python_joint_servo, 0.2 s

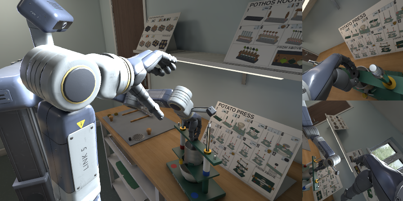R joints 81 70 -5 103 117 -102 -34, 320 -361 539, 67 23 -71, 36 73 58, 96, tips 15 -12 123, 21 106 124, 4 106 125, -13 107 122, -28 104 102. L joints -30 75 -54 45 16 -111 96, 535 -129 235, 0 0 -100, -75 -67 0, 21, tips 15 -29 124, 24 -67 125, 6 -64 124, -10 -40 60, -21 -40 54. Torso joints 711. Base. Camera 192 -739 675, 25 90 -37, 96 -28 -6
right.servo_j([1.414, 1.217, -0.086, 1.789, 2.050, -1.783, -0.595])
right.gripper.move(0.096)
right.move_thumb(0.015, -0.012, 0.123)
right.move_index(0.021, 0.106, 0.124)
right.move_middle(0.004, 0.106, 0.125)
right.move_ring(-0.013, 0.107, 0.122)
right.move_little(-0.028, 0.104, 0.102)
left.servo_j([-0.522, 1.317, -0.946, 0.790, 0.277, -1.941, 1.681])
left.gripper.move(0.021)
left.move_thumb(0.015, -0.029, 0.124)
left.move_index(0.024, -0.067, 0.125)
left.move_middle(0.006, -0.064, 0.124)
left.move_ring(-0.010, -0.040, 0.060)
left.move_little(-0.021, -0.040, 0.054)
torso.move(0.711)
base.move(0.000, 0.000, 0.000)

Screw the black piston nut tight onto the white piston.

right.servo_j([1.413, 1.215, -0.087, 1.789, 2.048, -1.783, -0.598])
left.servo_j([-0.354, 1.244, -1.021, 1.076, 0.334, -1.795, 1.384])
left.gripper.move(0.007)
left.move_thumb(0.016, -0.043, 0.120)
left.move_index(0.023, -0.059, 0.124)
left.move_middle(0.006, -0.059, 0.123)
left.move_ring(-0.010, -0.041, 0.058)
left.move_little(-0.021, -0.040, 0.053)
